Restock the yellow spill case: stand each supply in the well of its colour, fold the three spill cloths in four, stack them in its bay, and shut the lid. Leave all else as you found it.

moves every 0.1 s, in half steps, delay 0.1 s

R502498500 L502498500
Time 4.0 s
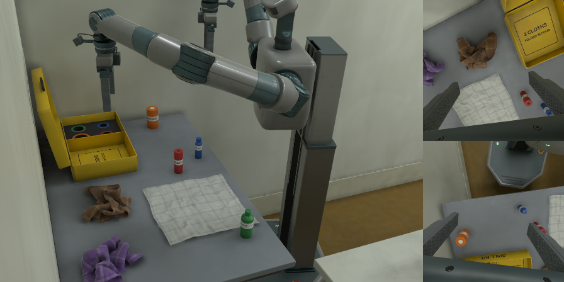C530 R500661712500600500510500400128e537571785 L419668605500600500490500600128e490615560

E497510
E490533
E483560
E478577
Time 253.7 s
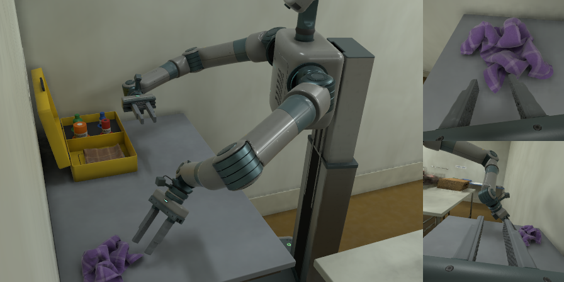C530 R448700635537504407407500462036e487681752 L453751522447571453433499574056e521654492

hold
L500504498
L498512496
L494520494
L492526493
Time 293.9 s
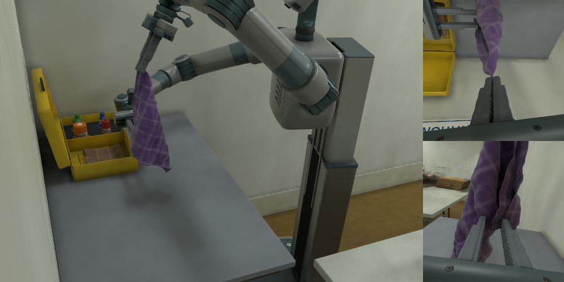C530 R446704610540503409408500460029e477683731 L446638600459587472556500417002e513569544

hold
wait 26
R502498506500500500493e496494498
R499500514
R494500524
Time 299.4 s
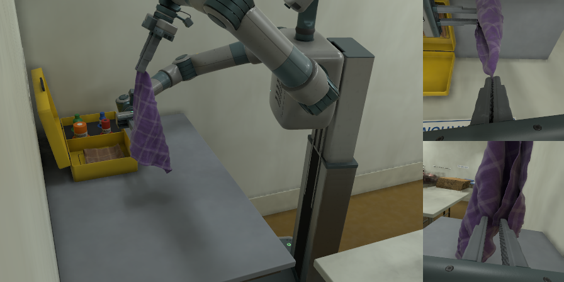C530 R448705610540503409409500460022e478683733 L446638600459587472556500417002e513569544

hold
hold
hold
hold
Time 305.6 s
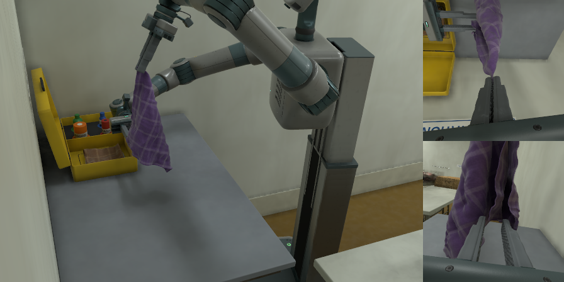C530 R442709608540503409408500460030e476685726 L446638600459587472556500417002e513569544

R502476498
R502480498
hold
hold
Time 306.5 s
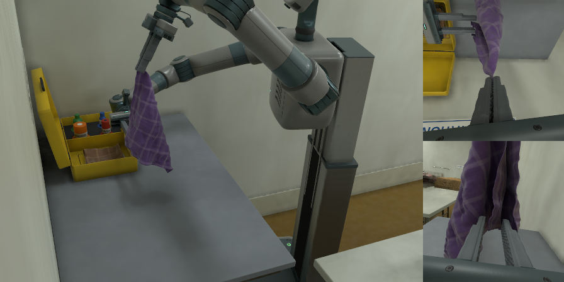C530 R442705608540503409409500460030e475683727 L446638600459587472556500417002e513569544

hold
hold
R502498498500500502493
hold
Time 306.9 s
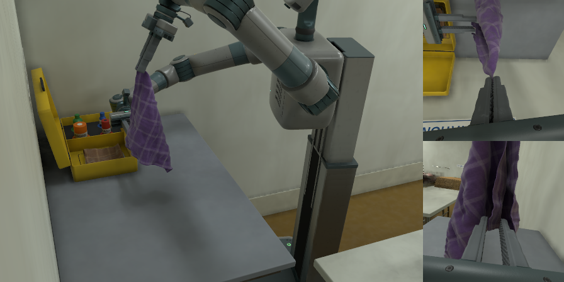C530 R442705609540504409408500460016e475682727 L446638600459587472556500417002e513569544

R502498498500500500494
hold
R504498500500500500497
hold
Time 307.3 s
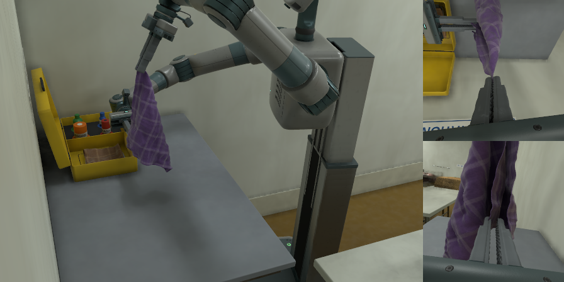C530 R442705608540504409408500460004e475682727 L446638600459587472556500417002e513569544

R502498500500500500497
hold
hold
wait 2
R504498498500500502504
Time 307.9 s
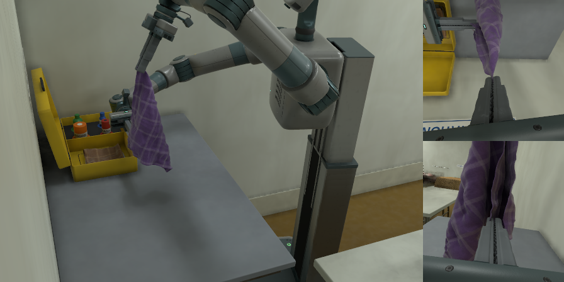C530 R442705608540504409409500460002e475682727 L446638600459587472556500417002e513569544

R504496500502500502500 L504498498500498500500
R502492502508500505500 L507502490502494498500
R500486504516500507500 L509508483504488496500
R500480506525500512500 L512514473508480495500
R500474506533502514500e476412520 L514518467509476493500
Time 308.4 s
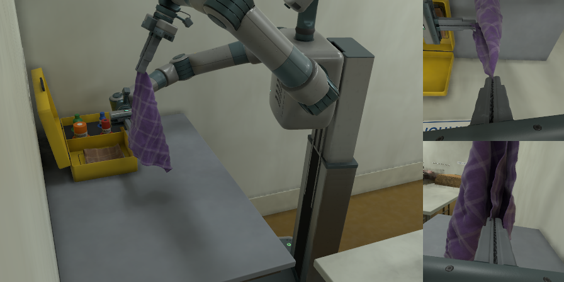C530 R442704609540508409409500460002e475680728 L446638599461587472559500419002e513570543

R499472508537502517500 L517518463511472493500
R499470510539500517500 L519518463511472491500
R497472512539500517500 L519518463511472491500
R499470510539500517500 L519520463511472491500
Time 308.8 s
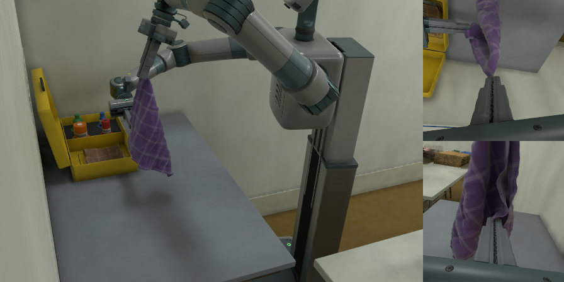C530 R441700610538528412408500460002e471665732 L448642593469591472570502428002e513571540

R499470510537502517500 L517520463511472491500
R499468510537502517500 L517520463511472493500
R499468510537500517500 L517520465511472493500e502514478
R497468510539500517500 L519520465509472491500
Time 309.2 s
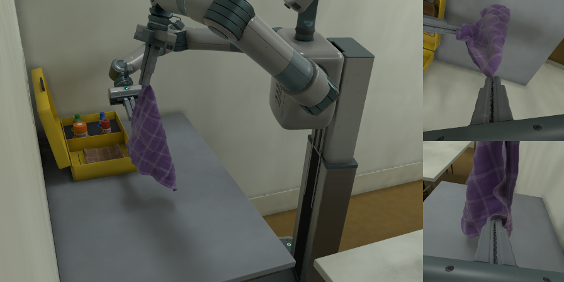C530 R441696612534550420408500461002e469648733 L451645587478594473580502440002e513574535

R499470508539500517500e493394463 L519520465511472491500
R499472508539502515500e497394460 L519522465511472491500
R499474508539502515500e499398454 L517526463511472493500
R501474508539500515500e502404448 L517530463513472493500
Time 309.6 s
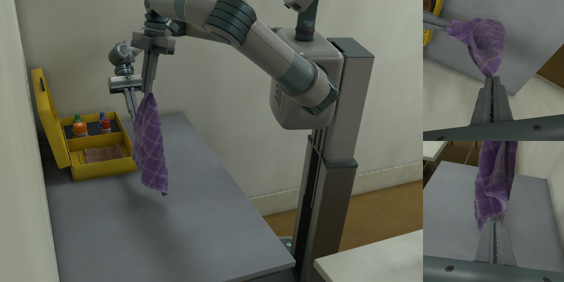C530 R440691613528569433408500461002e468630729 L453649582487596476589501454002e514576531

R499472508539500517500e504408442 L519534463512472495500
R501470508537500517500e508410440 L519538461514472497500
R499470508537502517500 L521542459514472497500
R499470510539502517500 L521544459514472499500
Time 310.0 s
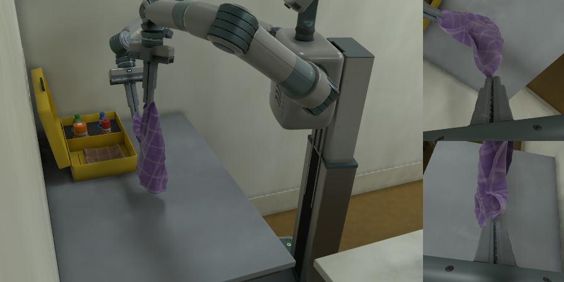C530 R440687614521584449408500461002e469614720 L456655576493598481595500469002e516580524

R499468510539502517500 L519546459514472499500
R499468510539500517500 L519546459514474497500
R499466510537500517500 L519546461514474497500
R499466510537500515500 L519546461514474497500
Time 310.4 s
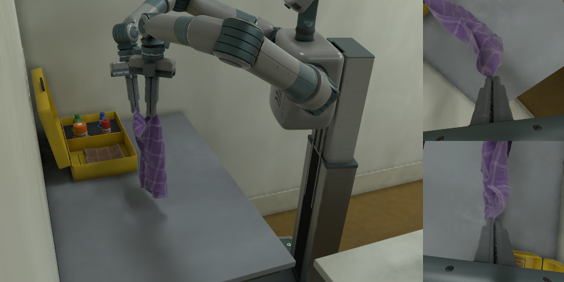C530 R439682616513594469408500462002e472600710 L459662569497599489599501484002e519585515

R501464510537500515500 L519546461514472497500
R501466510537502515500 L519544463512472499500
R501472508531502514500 L516536469510478499500
R501478508523502512500 L512526479508484499500
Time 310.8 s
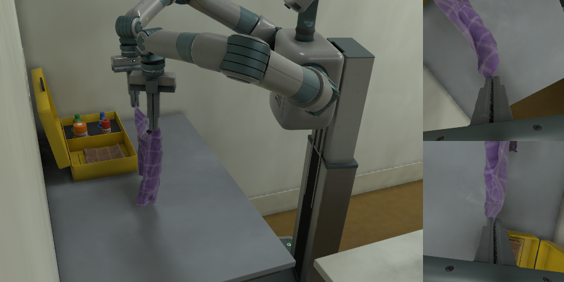C530 R439677617504599489408500462002e476590698 L461670562500600497600500500002e523591506

R501486508514500507500 L507514488
hold
L502500502500498500500
hold
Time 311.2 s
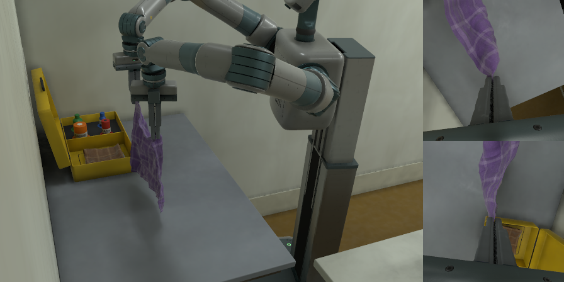C530 R439674618499600500407499462002e478586692 L463674558501600500600499507002e525594502

hold
hold
hold
R502498502
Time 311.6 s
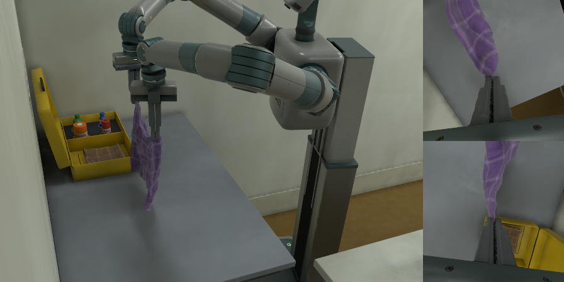C530 R439674618499600500408499462002e478586692 L463674559501600500600499507002e525595502

R502498504 L502496506
R502498506
L502496506
hold
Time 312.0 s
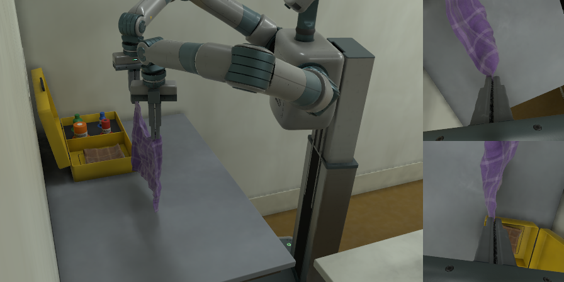C530 R438674618499600500408499462002e478586692 L463674559501600500600499507002e525594502

L502498504
hold
hold
hold
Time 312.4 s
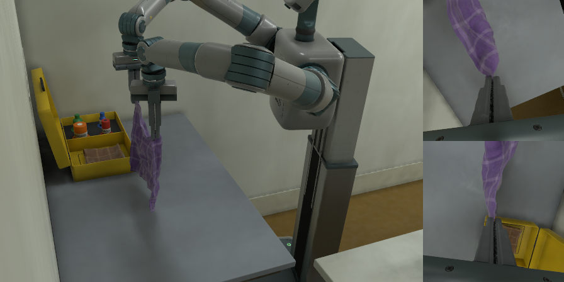C530 R439674618499600500408499462002e478586692 L463674559500600500600499507002e525594502

hold
hold
hold
hold
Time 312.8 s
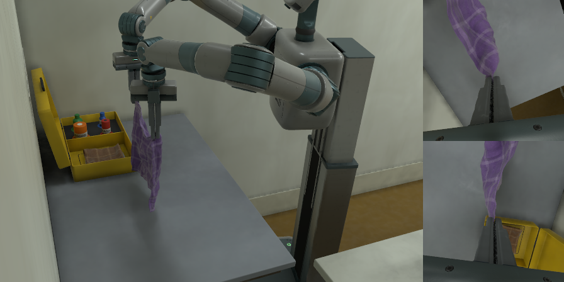C530 R438674618499600500408499462002e478586692 L462674559500600500600499507002e525594502

hold
hold
hold
R502498504 L504496498
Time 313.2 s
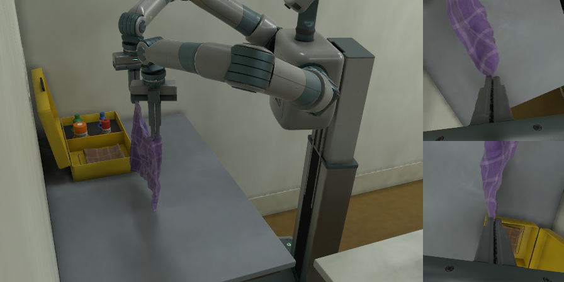C530 R438674618499600500408499462002e478586692 L462674559500600500600499507002e525594502

R501498508 L507492492
R499498512 L509490487
R499498514 L509488483
R499498512 L509490485
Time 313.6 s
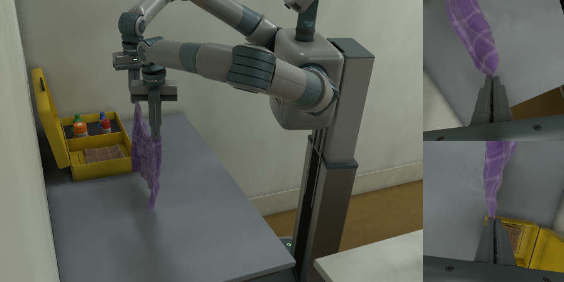C530 R438674619499600500408499462002e478586693 L463673558500600500600500507002e526594501

R499498510 L509492489
hold
L504496498
hold
